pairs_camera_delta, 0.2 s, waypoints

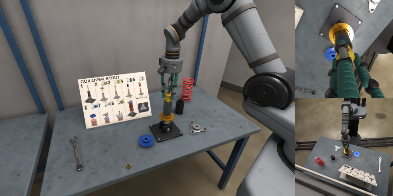R 109 -15 790, -1 85 52, 99 -5 10, 36. Base. Camera 646, 0 -86 -52

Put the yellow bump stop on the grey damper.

position x=+0 y=+0 z=+1 grip=+34 | base forward=+0 left=+0 turn_left=+0.0
